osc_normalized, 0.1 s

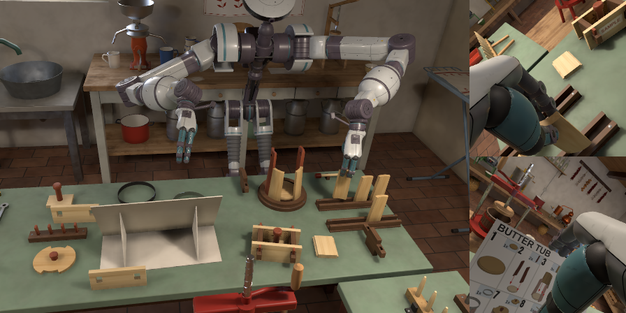R 776 -431 311, 38 -13 -91, 90 -15 40, 119, tips 21 -14 152, 30 130 154, 6 130 155. L 757 215 187, -3 2 -100, -96 29 4, 8, tips 22 -43 153, 34 -70 155, 9 -72 154. Base. Camera 2054 -515 1121, -83 17 -54, 17 98 5

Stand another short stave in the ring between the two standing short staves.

[0.000, 0.000, 0.000, 0.000, 0.000, 0.000, -1.00, 0.000, 0.000, 0.000, 0.000, 0.000, 0.000, 0.000, 0.000, 0.000, -0.001, -0.051, 0.010, 0.004, -0.004, -0.161, 1.00, 0.000, 0.000, 0.000, 0.000, 0.000, 0.000, 0.000, 0.000, 0.000, 0.000, 0.000, 0.000]
